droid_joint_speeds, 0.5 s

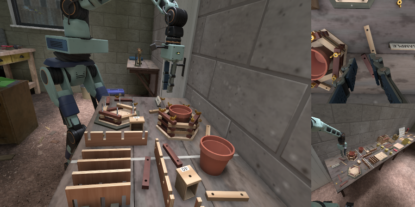R joints -23 61 -35 77 37 54 104, 625 23 143, 0 0 -100, -83 56 0, 30. Torso joints 365. Base. Camera 914 -596 334, -45 81 -38, 85 51 8

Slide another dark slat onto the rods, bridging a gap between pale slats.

[0.02, 0.37, 0.13, -0.50, -0.04, 0.02, -0.04, 0.78, 0.000, 0.000, 0.000, 0.000]
